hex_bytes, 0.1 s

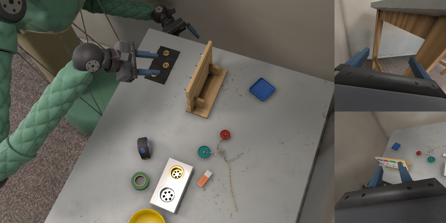R -146 957 607, 80 57 21, 9 24 -97, 42. L -68 1431 1014, 60 7 -80, -80 -3 -60, 110. Camera 2075, -10 90 42, 99 11 0

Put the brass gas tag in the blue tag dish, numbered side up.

8157A28807717B48109E48008007FF800800800000
